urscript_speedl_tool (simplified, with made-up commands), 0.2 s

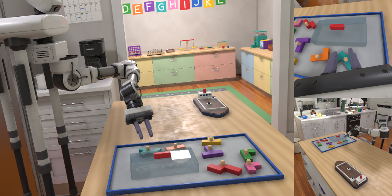R -46 437 1071, 26 64 -72, -94 1 -34, 30. Base. Camera 525, -2 26 97, 100 9 0

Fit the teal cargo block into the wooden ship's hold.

speedl(in_tool([-0.094, -0.006, 0.084, 0.03, 0.00, -0.03]), a=5)
rq_move(186)
set_base([0.000, 0.000, 0.00])
